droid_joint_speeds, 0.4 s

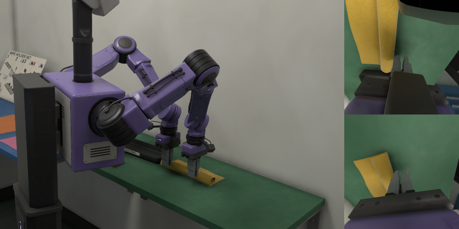R joints 128 11 35 109 -42 -49 -32, 444 -89 44, 0 0 -100, -96 -28 -1, 10. L joints 120 14 48 112 -54 -59 22, 404 41 44, 0 0 -100, -96 -29 0, 9. Torso joints 715. Base. Camera -408 -1341 724, 49 82 -29, 87 -50 5

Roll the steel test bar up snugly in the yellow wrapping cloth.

[-0.14, -0.06, 0.00, -0.20, 0.02, -0.02, -0.07, 0.89, -0.09, -0.01, -0.05, -0.14, -0.02, 0.03, -0.12, 0.90, 0.001, 0.000, 0.000, 0.000]
